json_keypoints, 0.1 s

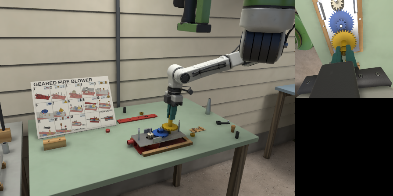R 736 33 141, 0 5 -100, 100 1 0, 14. Base. Camera -149 627 609, 84 -43 -33, -45 -89 4
{"arm": {"points": [736.4, 26.8, 260.4, 719.4, 33.1, 140.6, 753.4, 33.3, 140.6]}, "base": [0.0, 0.0, 0.000]}

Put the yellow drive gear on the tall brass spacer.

{"arm": {"points": [736.5, 26.9, 256.0, 723.3, 33.1, 136.2, 750.0, 33.3, 136.2]}, "base": [0.2, 0.0, 0.000]}
